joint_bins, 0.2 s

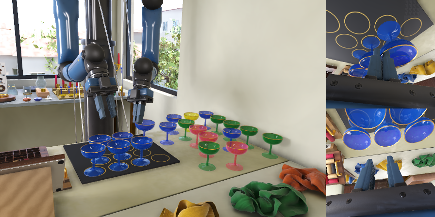R joints 0 -5 119 0 -80 0, 512 -215 842, 55 0 -84, 0 100 0, 28. L joints -36 1 103 2 -79 -31, 442 -62 782, 32 -28 -90, 89 41 19, 6. Torso joints 638. Base. Camera 1281 -541 1070, -79 56 -24, 57 82 4

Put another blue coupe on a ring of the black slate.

128 128 128 128 128 128 75 127 129 124 128 131 128 0 128 128 128 128
